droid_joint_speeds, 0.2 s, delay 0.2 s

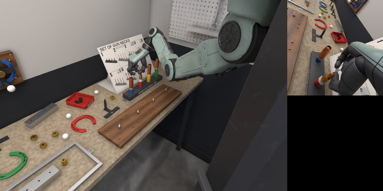R joints -7 48 58 39 -108 -87, 687 198 116, 0 0 -100, -29 96 0, 4, tips 22 41 128, 24 75 131, 8 52 89, -14 49 80. Torso joints 680. Base. Camera -289 299 644, 81 -13 -57, -12 -99 5

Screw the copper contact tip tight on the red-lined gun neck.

[0.01, 0.06, -0.09, -0.03, -0.13, -0.21, 0.91, 0.001, -0.007, 0.003, 0.000, 0.000, 0.000, 0.000, 0.000, 0.000, 0.000, 0.000, 0.000, 0.000, -0.001, 0.000, 0.00]
